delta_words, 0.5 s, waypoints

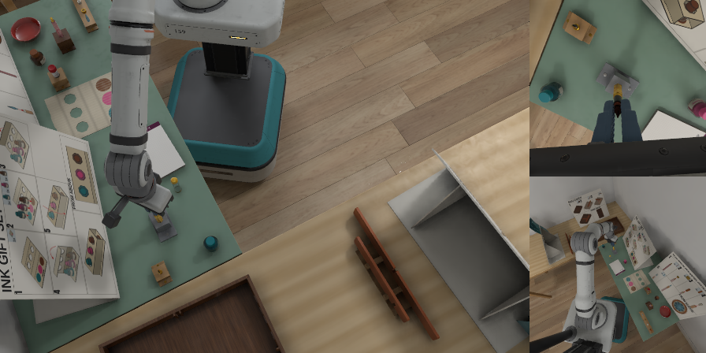R -249 1081 374, 0 100 0, -90 0 44, 8. Base. Camera 1206, 0 92 38, 100 0 0

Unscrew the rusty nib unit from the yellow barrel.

R away 1 cw 30 open 15 B500500500
